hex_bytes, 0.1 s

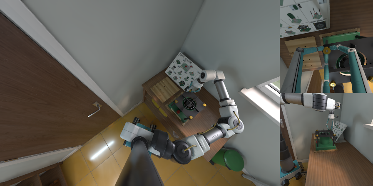R 497 939 400, 0 100 0, -4 0 -100, 20, tips 0 -16 198, 16 9 199, -14 8 199. Base. Camera 1136, -1 93 37, 100 1 0

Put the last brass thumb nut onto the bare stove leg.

8007FC806801800AAFF7B800800800800800800800800800800800800
